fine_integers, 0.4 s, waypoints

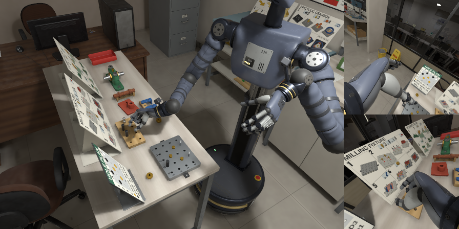R 630 -310 124, 81 -5 -59, -7 -100 -1, 17, tips 15 25 124, 15 69 126, 7 44 74, -10 40 66, -22 39 60. L 517 165 437, 46 -69 -56, -84 -55 -1, 96, tips 15 12 123, 21 -106 124, 4 -106 125, -13 -107 122, -28 -104 102. Camera 1145 386 995, -56 -48 -68, -68 74 3
62974,-30986,12391,27712,-1020,14170,1660,1475,2471,12444,1513,6903,12562,652,4359,7389,-980,3997,6582,-2151,3892,5991,51724,16492,43653,21474,-11725,11480,9600,1502,1196,12309,2112,-10564,12424,398,-10617,12530,-1256,-10691,12154,-2815,-10436,10223

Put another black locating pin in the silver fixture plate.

63074,-36344,7942,26514,-3981,13602,1653,1489,2465,12446,1462,6843,12567,566,4391,7326,-986,4014,6538,-2110,3939,5960,51708,16496,43648,21478,-11723,11479,9600,1501,1195,12310,2112,-10562,12425,398,-10616,12531,-1257,-10691,12154,-2815,-10435,10223
